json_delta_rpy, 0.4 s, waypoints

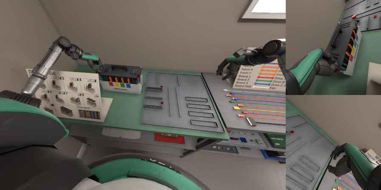R 611 -275 235, 0 -1 -100, 96 27 -1, 28, tips 15 25 124, 24 68 125, 7 68 125, -10 40 66, -21 39 60. L 521 470 182, 1 1 -100, -82 57 0, 0, tips 25 -50 119, 24 -56 126, 8 -50 123, -10 -43 56, -22 -42 51. Base. Head 17 49. Camera 88 22 571, 61 19 -77, 28 -96 -1

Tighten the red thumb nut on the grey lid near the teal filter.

{"right": {"position": {"x": -1.4, "y": 0.2, "z": 1.0}, "rotation": {"roll": 0.0, "pitch": -0.1, "yaw": 0.0}, "thumb": {"thumb_x": 0.2, "thumb_y": -0.5, "thumb_z": 0.0}, "index": {"index_x": -0.1, "index_y": -0.7, "index_z": 0.0}, "middle": {"middle_x": 0.0, "middle_y": -0.2, "middle_z": 0.0}, "ring": {"ring_x": -0.1, "ring_y": 0.1, "ring_z": -0.3}, "little": {"little_x": 0.4, "little_y": 0.5, "little_z": -0.3}}, "left": {"position": {"x": -5.9, "y": 5.4, "z": -0.3}, "rotation": {"roll": 0.4, "pitch": 0.6, "yaw": 0.0}, "grip": 0.06, "thumb": {"thumb_x": -9.7, "thumb_y": 20.2, "thumb_z": 2.1}, "index": {"index_x": -0.2, "index_y": -11.4, "index_z": 1.0}, "middle": {"middle_x": -1.0, "middle_y": -12.8, "middle_z": 1.0}, "ring": {"ring_x": 0.0, "ring_y": 1.0, "ring_z": 5.2}, "little": {"little_x": -0.1, "little_y": 1.0, "little_z": 4.1}}, "head": {"pan": 0.0, "tilt": -0.1}}
